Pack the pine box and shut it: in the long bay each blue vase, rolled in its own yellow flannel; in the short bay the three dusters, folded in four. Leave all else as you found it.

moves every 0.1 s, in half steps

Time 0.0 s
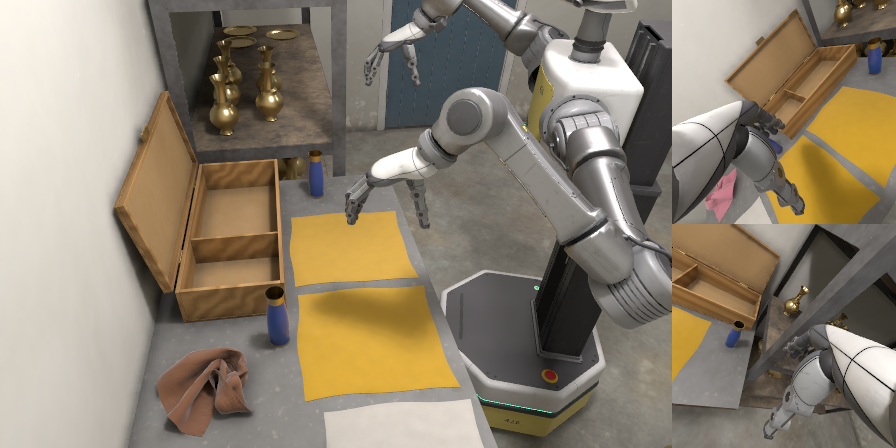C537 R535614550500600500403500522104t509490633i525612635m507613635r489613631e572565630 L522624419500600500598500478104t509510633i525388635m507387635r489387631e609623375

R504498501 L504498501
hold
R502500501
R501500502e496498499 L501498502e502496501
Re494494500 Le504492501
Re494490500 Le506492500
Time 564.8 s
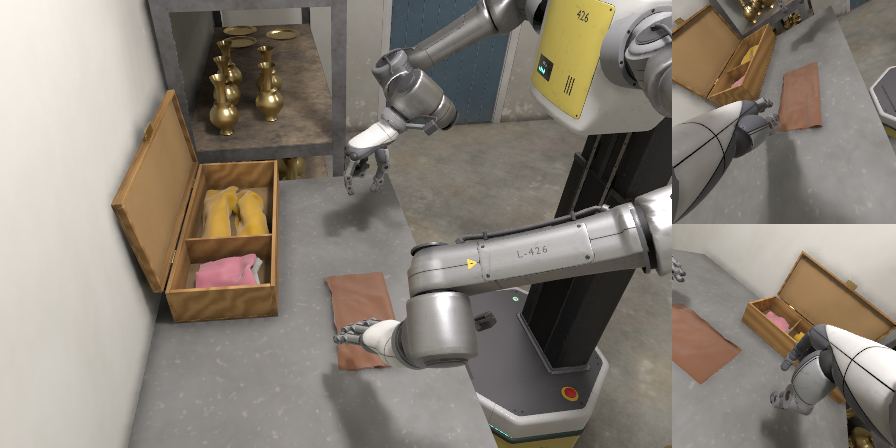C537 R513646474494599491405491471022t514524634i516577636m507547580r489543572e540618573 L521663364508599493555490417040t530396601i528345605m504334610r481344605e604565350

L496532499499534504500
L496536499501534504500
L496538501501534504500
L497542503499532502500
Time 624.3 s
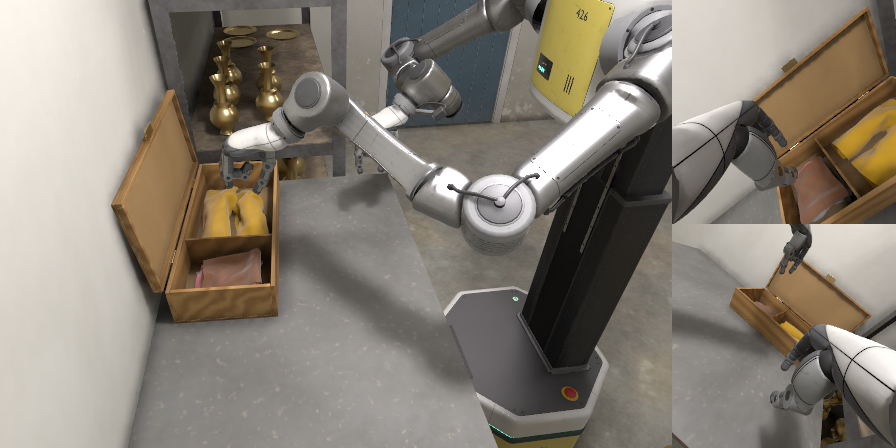C537 R520647499486599492406484469022t514524634i516577636m507547580r489543572e549618599 L454622445479598500598521501021t514475634i516423635m507453580r489457571e559606397

R519506560500500506500 L498454541
R519508560500500506500e536488561 L492456546499504498500
R519510560501500504500e538484562 L489460551499504496500
R517512560501500504500e542484561 L486462554499504496500
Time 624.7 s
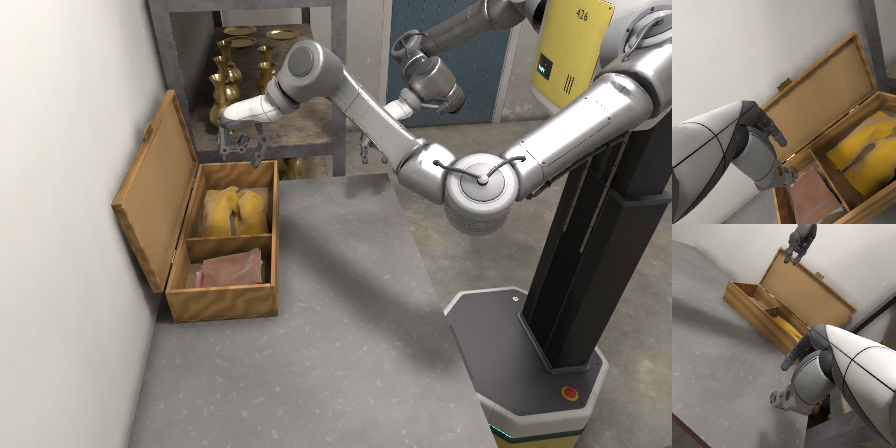C537 R523648512482598492407480469022t514524634i516577636m507547580r489543572e558616612 L453613455481598500598519498021t514475634i516423635m507453580r489457571e553600403

R518512558500498506500e545482558 L485464558499504496500
R517512553500498506500e544482555 L485468556
R518510545501500504500e537484545 L486474548501502498500
R512508531501500502500 L490482534
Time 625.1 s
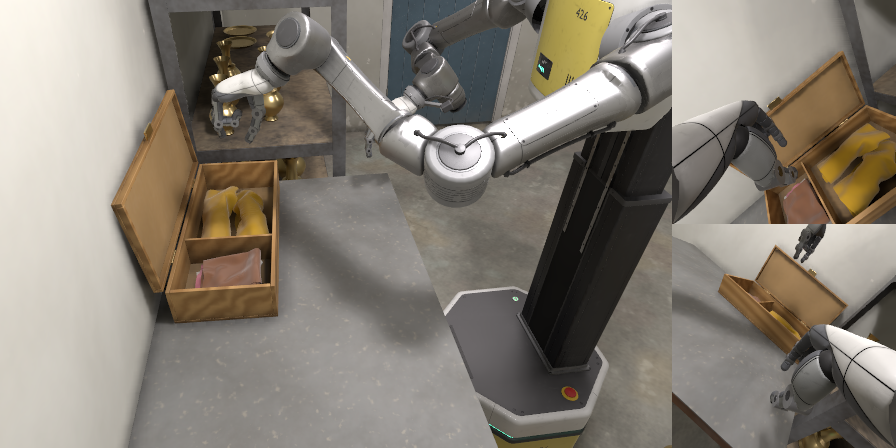C537 R527651524478597491408476468022t514524634i516577636m507547580r489543572e567613624 L449607467484599500599516496021t514475634i516423635m507453580r489457571e546594412

R507504517501500502500 L494490519500502500500
R505502506 L498496506
hold
hold
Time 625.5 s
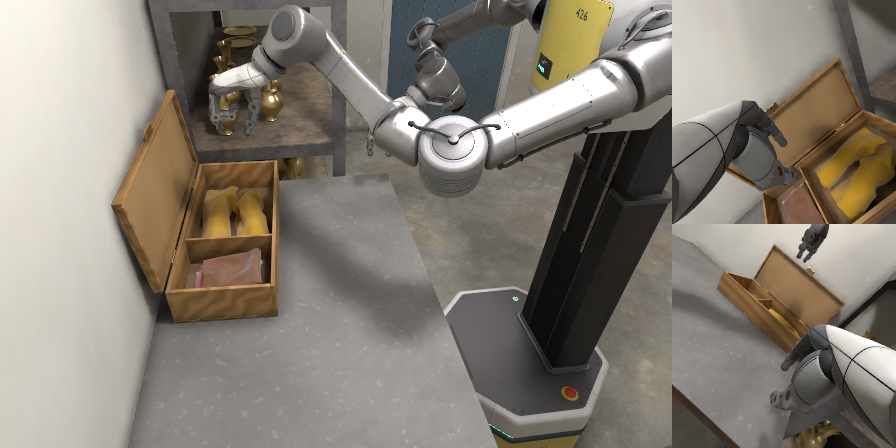C537 R527652526477597492408476468022t514524634i516577636m507547580r489543572e570612627 L448606469485599500599515495021t514475634i516423635m507453580r489457571e545593415

L504498499
hold
hold
L503498497
R501498496
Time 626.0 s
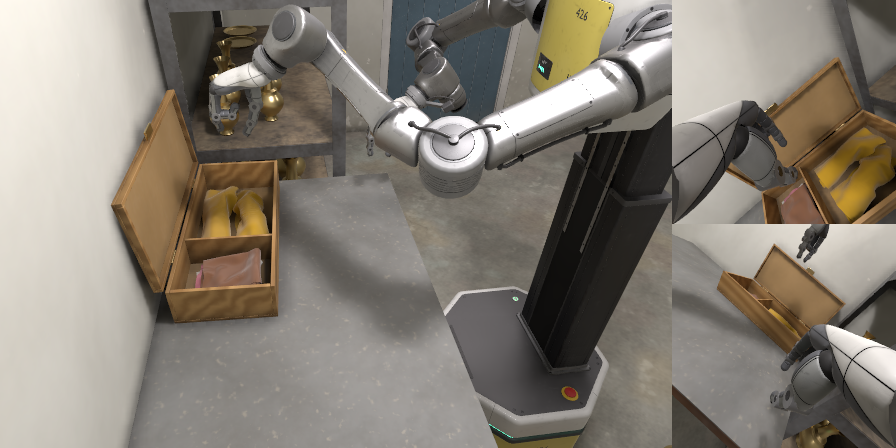C537 R527652526477597492408476468022t514524634i516577636m507547580r489543572e570612627 L448606470484599500599516495021t514475634i516423635m507453580r489457571e545593415

hold
L503498497
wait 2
Lt500497500i500496500m500500501
Lt503484500i500478500m499498519r500500507
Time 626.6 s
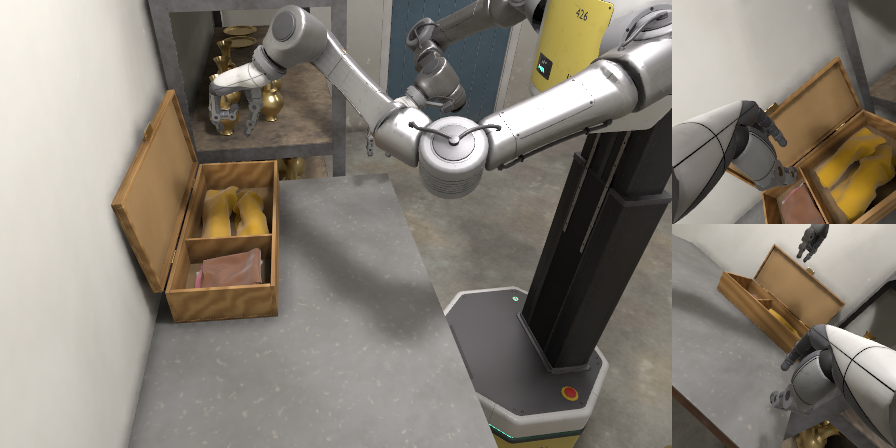C537 R527652526477597492408476468022t514524634i516577636m507547580r489543572e570612626 L448606469484599500599516495021t514475634i516422635m507453580r489457571e545593415

Lt508456493i503448490m496471548r499491536
Lt513433476i510434475m496415548r495447558
Lt513438469i511450474m499392517r493400536
Lt509459472i509474481m501410482r494400502
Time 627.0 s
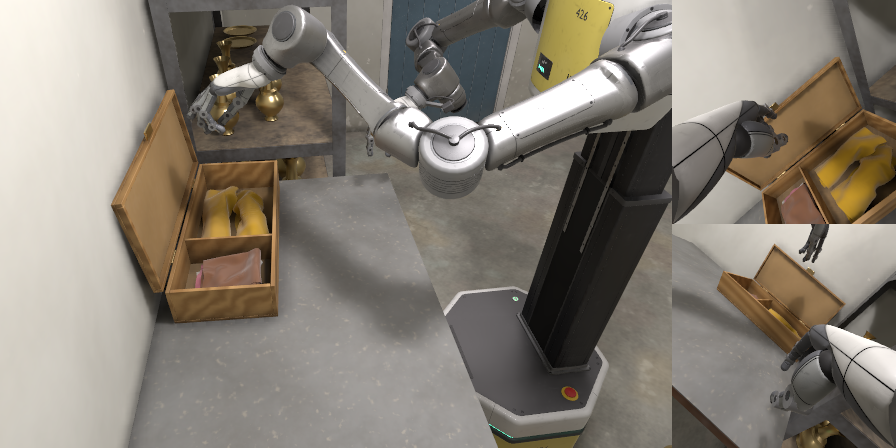C537 R527652526477597492408476468022t514524634i516577636m507547580r489543572e570612626 L448606469484599500599516495030t526414618i524357616m503378636r485410631e545593415

Lt504484486i504491492
Lt502493493i502494494m501486487
Lr499491492
L501500498r499494494
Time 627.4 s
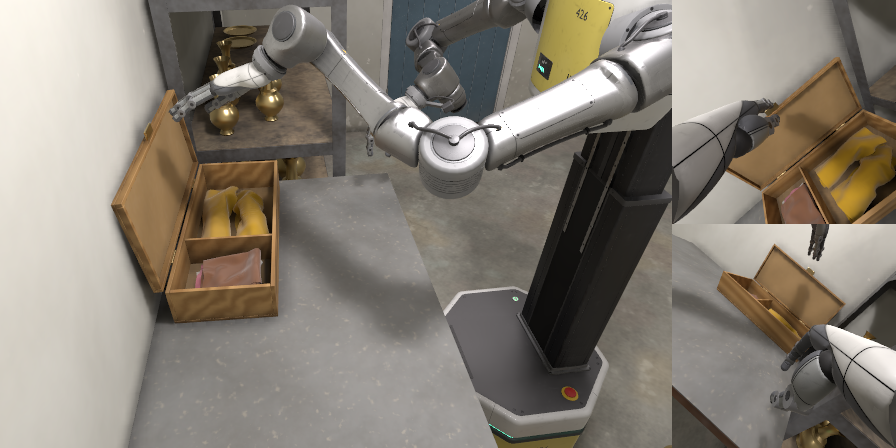C537 R527652526477597492408476468022t514524634i516577636m507547580r489543572e570612626 L448606469484599500599516495040t530396602i528346606m505335610r482347609e545593415

L496502499
L489506501501500498500r500498497
L480514502501500496500r500497497
L474518503501500496500
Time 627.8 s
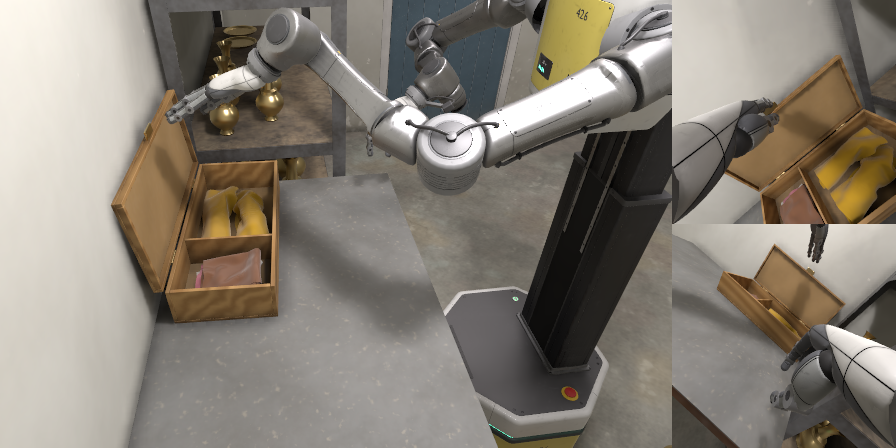C537 R527652526477597492408476468022t514524634i516577636m507547580r489543572e570612626 L446607469486599501599514495039t530395601i529345605m505334610r481346608e544592417

L470518501501500496500
L470520501r500499498
L474520505501500498500r500500499
L479516502r500501501
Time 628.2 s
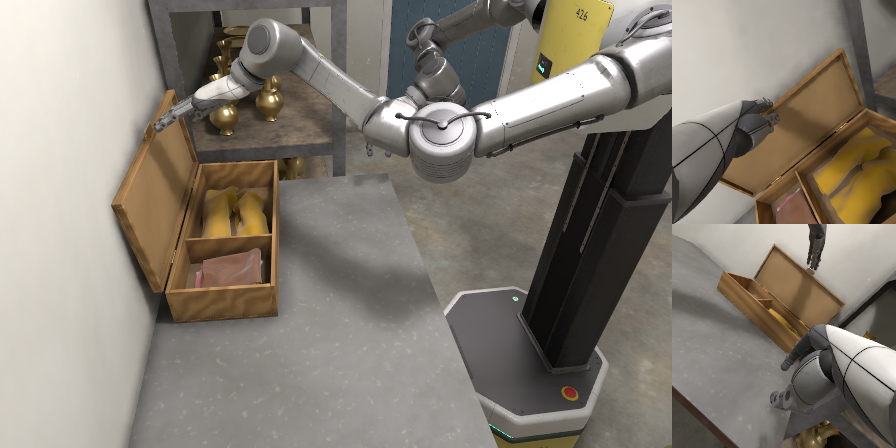C537 R527652526477597492408476468022t514524634i516577636m507547580r489543572e570612626 L438613470489599501599511495039t530395601i529345605m505334610r481343604e542590423

L485510500500500500500r500501501
L494504498
hold
hold
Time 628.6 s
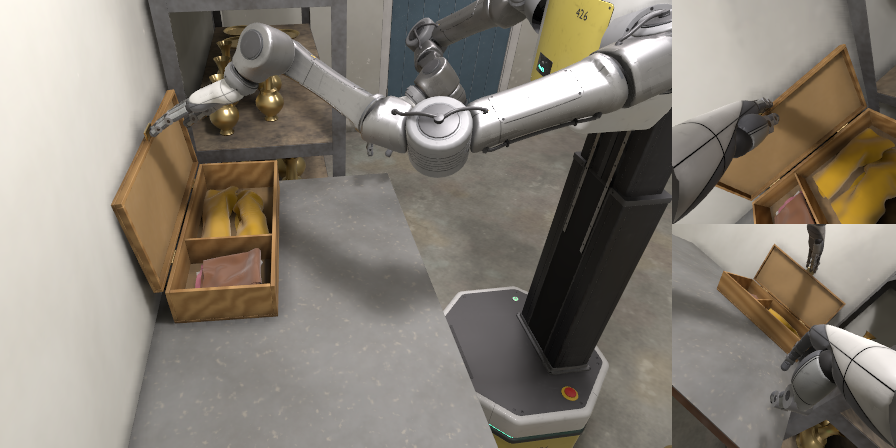C537 R527652526477597492408476468022t514524634i516577636m507547580r489543572e570612626 L436615471490599501599511495039t530395601i529345605m505335611r481344605e541589425

L501500498
L499502496
Lm500499499
L499502496
L499502496m499499498
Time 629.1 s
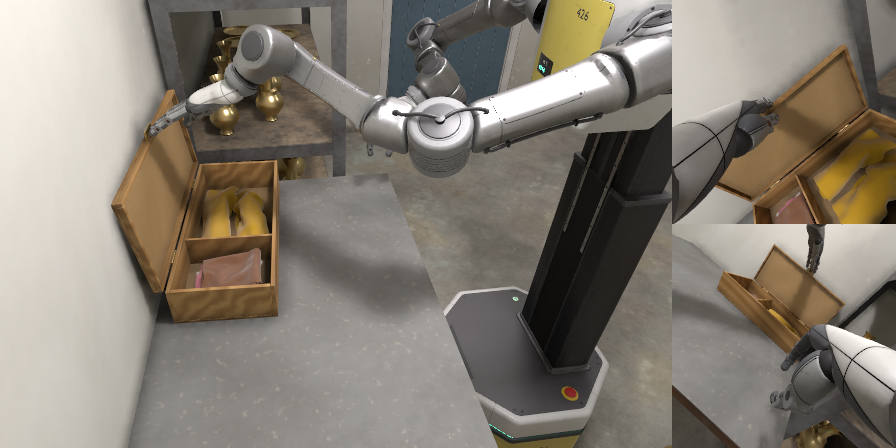C537 R527652526477597492408475468022t514524634i516577636m507547580r489543572e570612626 L435615471488599501599512495039t530395601i529345605m505336612r481344605e541590425

Lm499498497
L503502497
L509504497
L514504496500500500500
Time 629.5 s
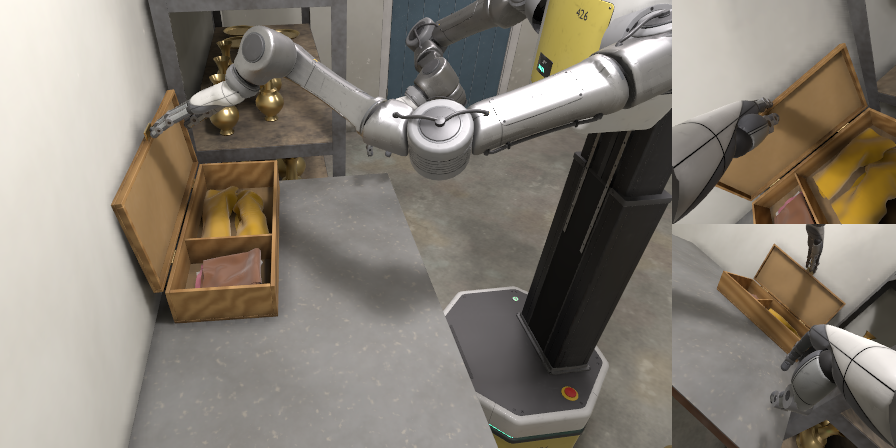C537 R527652526477597492408476468022t514524634i516577636m507547580r489543572e570612626 L436616470489599501599511495040t530395601i529345605m505334609r481344605e542590425

L520502498
L525502499499500502500m500500501
L527502500
L529506500501502502500m500501501
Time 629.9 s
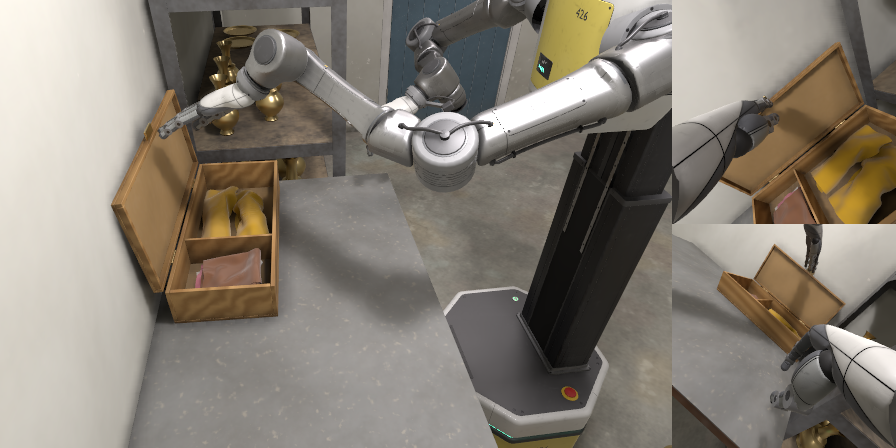C537 R527652526477597492408476468022t514524634i516577636m507547580r489543572e570612626 L440616470487599501599513495040t530395601i529345605m505333609r481344605e544594421

L529506500501502504500
L530508499501502504500
L530510499501502502500
L532512499501502502500
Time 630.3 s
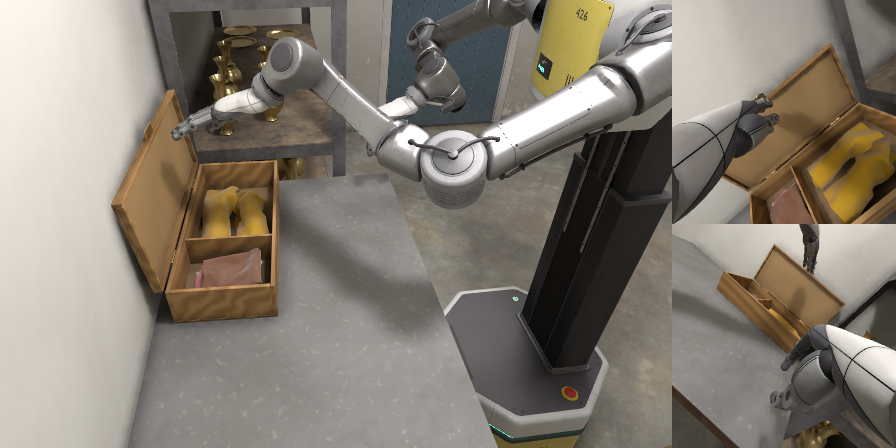C537 R527652526477597492408476468022t514524634i516577636m507547580r489543572e570612626 L446619471483599502598517493039t530395601i529345605m505335610r481344605e547599417

L531510501501502504500
L530512499
L530512499499500502500
L529514500501500504500
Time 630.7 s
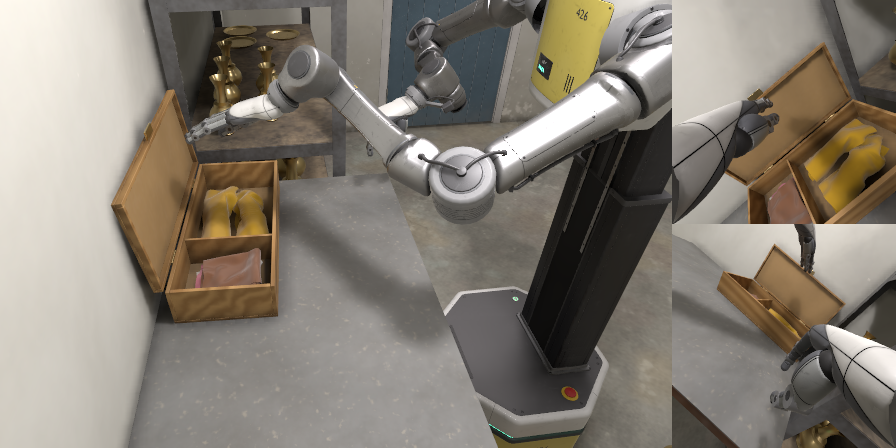C537 R527652526477597492408476468022t514524634i516577636m507547580r489543572e570612626 L452621471481598502598519493039t530395601i529345605m505334610r481344605e551605413

L527512502501502504500
L523512501
L521512500499502502500
L519512499
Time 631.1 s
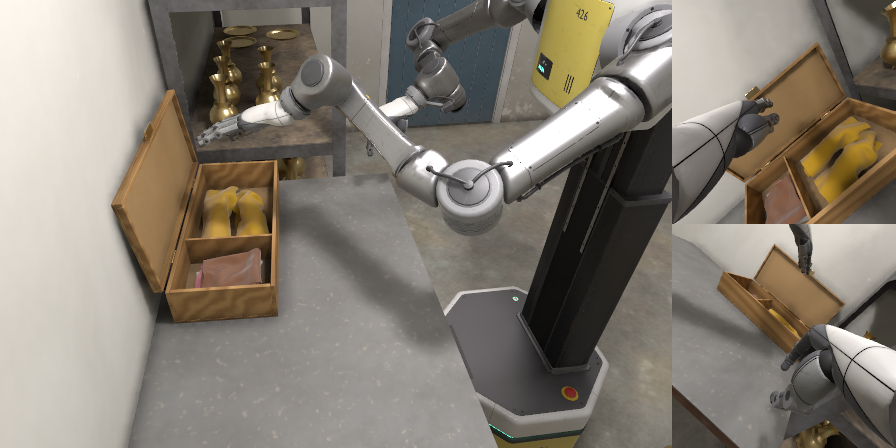C537 R527652526477597492408476468022t514524634i516577636m507547580r489543572e570612626 L457625471478598502597522492039t530395601i529345605m505334610r481344605e554609411

L517510499501500502500
L511508497
L507502498
hold
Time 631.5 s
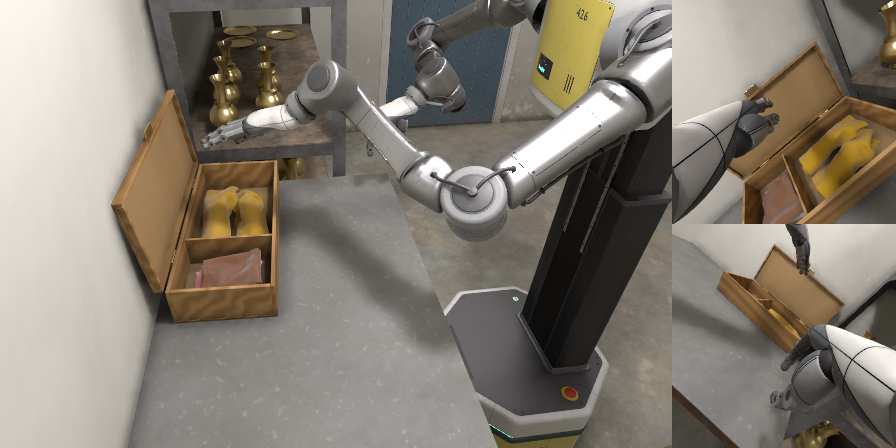C537 R527652526477597492408476468022t514524634i516577636m507547580r489543572e570612626 L458626472477597503597523492039t530395601i529345605m505334610r481344605e556612410

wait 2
Lt499503503i499502502m500501502
Lt495523520i496510511m499521516r500509509
Lt487559535i491525522m499578523r502551525
Lt482594531i490535525m501611488r506598506
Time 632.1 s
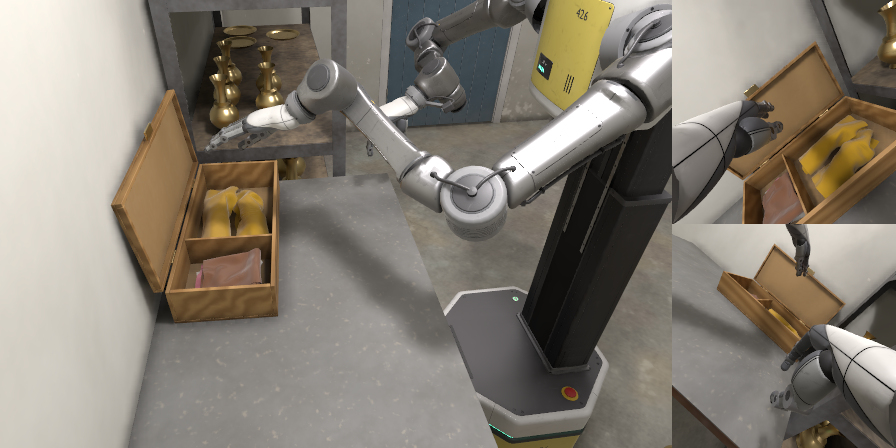C537 R527652526477597492408476468022t514524634i516577636m507547580r489543572e570612626 L458626472478597503597523492042t525416619i524355615m504361629r481358618e556612410

Lt484593514i492527517m503592457r507598463
Li496520509m502544452r506562445
Lt495531495m501509476
Lm501502492
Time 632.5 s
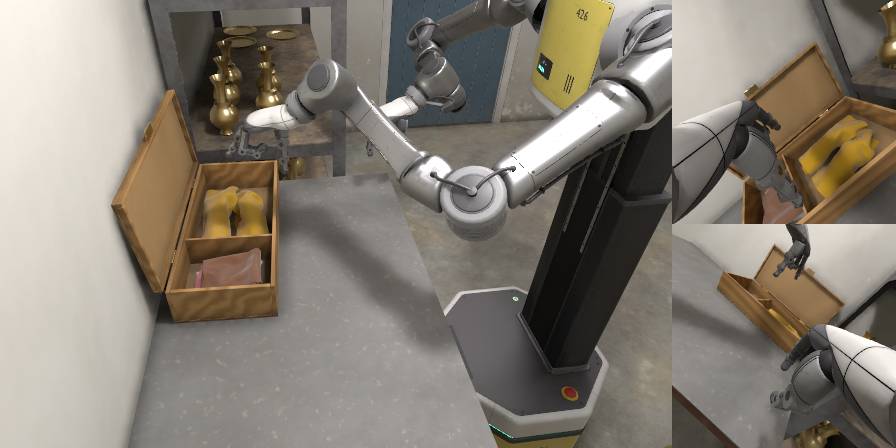C537 R527652526477597492408476468022t514524634i516577636m507547580r489543572e570612626 L458626472478597503597523492071t509507634i517386634m506453586r489457578e556612410

Lm500500495r500500494
Lt500499500i500506502m500500496
L501496498499500502500t501496501i500510502
L496492499t501493501i500512501
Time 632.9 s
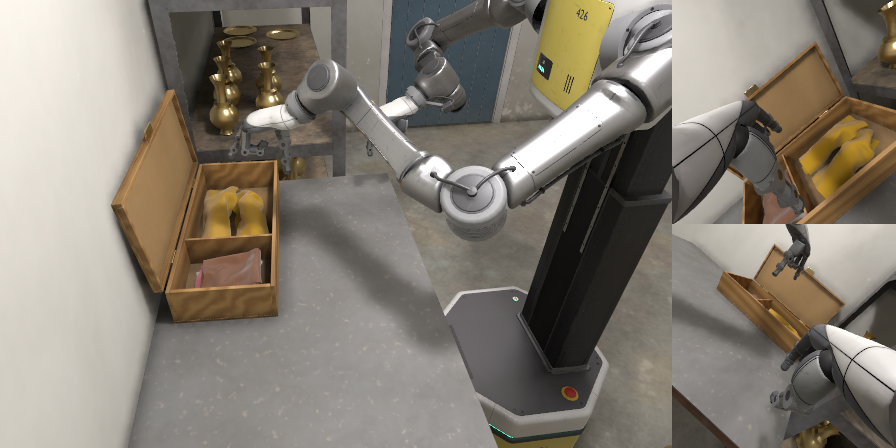C537 R527652526477597492408476468022t514524634i516577636m507547580r489543572e570612626 L458626471477597502597523492069t509508633i516392635m506453581r489457572e556612410

L492486500501500504500t502491500i500512500
L486480498502498509500t502490500i500510499
L482474497501498511500t502490500i500510500
L478472497500498513500t502490500i500510500
